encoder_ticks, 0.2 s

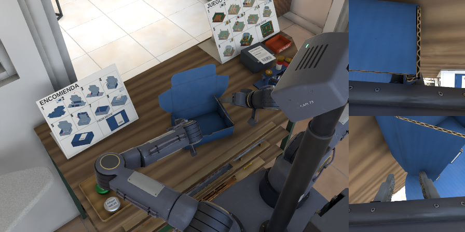R joints 82 75 90 136 -130 57 93, 465 -245 99, 78 18 -60, 22 81 54, 46. L joints 21 82 63 112 -137 74 85, 523 -23 31, 67 -18 -72, 26 96 0, 9. Torso joints 540. Base. Camera -222 480 1150, 55 -36 -76, -59 -81 -3
2983,2903,3077,3597,573,2694,3104,46,2282,2982,2763,3325,485,2888,3015,9,540,0,0,2048

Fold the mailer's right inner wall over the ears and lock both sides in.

2953,2940,3044,3599,515,2709,3132,46,2283,2985,2760,3327,473,2888,3021,8,540,0,0,2048
